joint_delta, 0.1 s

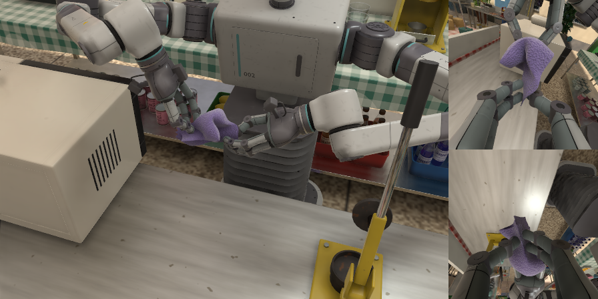R joints 125 45 -92 91 -56 86 40, 549 -94 1082, -7 40 -91, -99 -16 0, 5, tips 0 -14 145, 12 6 146, -12 11 145. L joints 107 57 -92 115 -49 33 -124, 524 -6 1042, 14 -89 -43, -95 -24 19, 0, tips 0 8 147, 12 -8 148, -12 -6 147. Torso joints 153. Camera 1176 183 1602, -72 -23 -66, -31 95 0

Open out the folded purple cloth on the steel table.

R493496498496498486510495t500514494i500489495m500493497 L575471486449476621533501t500485493i500513494m500511495
